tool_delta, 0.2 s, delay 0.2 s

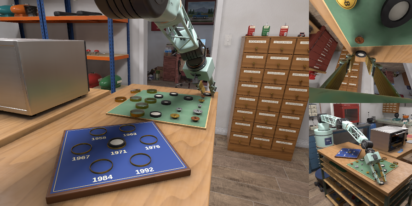R 295 264 1036, 43 67 61, -82 0 58, 44. Base. Camera 1155, 1 31 95, 100 -2 0

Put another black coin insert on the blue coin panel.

R480498462503500503494
